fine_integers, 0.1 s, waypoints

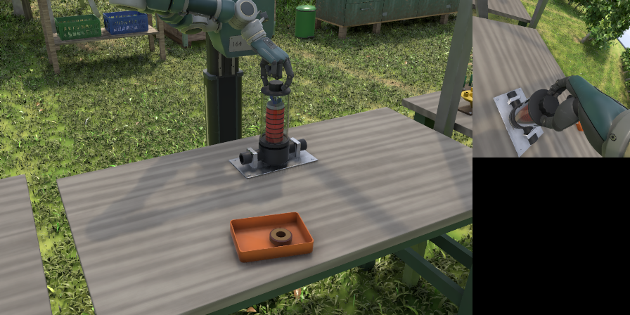R 386 -9 265, 0 1 -100, 80 60 1, 48, tips 15 15 125, 24 78 126, 6 78 125, -10 40 66, -21 39 60. Base. Camera 1605 -613 738, -82 32 -47, 37 93 -1
38614,-931,26517,-13964,-28083,-164,4793,1500,1544,12460,2373,7829,12550,617,7845,12545,-982,4008,6598,-2142,3866,5970,0,0,0

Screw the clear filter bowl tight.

38661,-910,26539,-15039,-27515,-113,3620,1505,2233,12462,2373,7336,12550,614,7137,12547,-987,4098,6582,-2120,3862,5975,-20,-24,1
